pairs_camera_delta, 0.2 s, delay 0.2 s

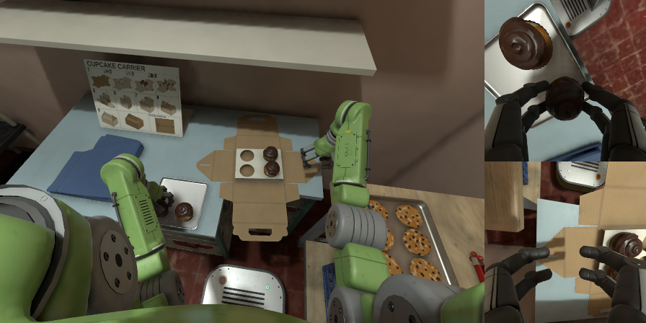R 275 9 772, -14 54 83, -99 -7 -12, 40, tips 18 -28 130, 18 28 131, -18 28 130, -18 -28 130. L -298 164 717, 0 55 84, -67 62 -41, 48, tips 19 32 146, 18 -32 146, -18 -32 146, -18 33 146. Base. Head 8 57. Camera 747, 0 -54 -84

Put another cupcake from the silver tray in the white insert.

R: position x=+0 y=+0 z=+0 grip=+1 thumb thumb_x=+0 thumb_y=+0 thumb_z=+0 index index_x=+0 index_y=+1 index_z=+0 middle middle_x=+0 middle_y=+0 middle_z=+0 ring ring_x=+0 ring_y=+0 ring_z=+0 | L: position x=+29 y=-64 z=+25 rotation rx=+0.3 ry=+6.9 rz=+9.9 grip=-15 thumb thumb_x=+0 thumb_y=-3 thumb_z=+0 index index_x=+0 index_y=+4 index_z=+0 middle middle_x=+0 middle_y=+4 middle_z=+0 ring ring_x=+0 ring_y=-4 ring_z=-1 | base forward=+0 left=+0 turn_left=+0.0
